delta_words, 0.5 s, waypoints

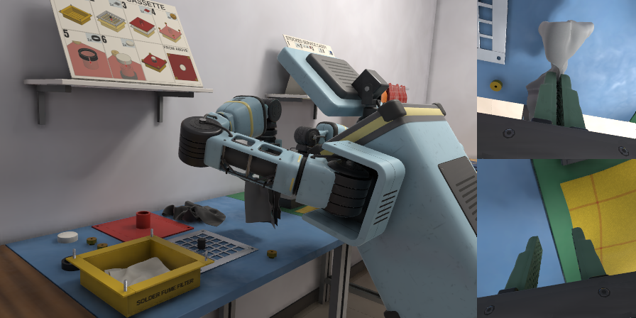R 251 327 1395, 1 100 1, 67 -1 74, 35. L 86 235 1159, 2 100 2, 67 -3 75, 3. Base. Camera 410, 1 15 99, 100 -4 0

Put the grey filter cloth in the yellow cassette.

R right 0 L left 113 up 13 near 161 tipaway 7 tipright 6 close 3 B500500500
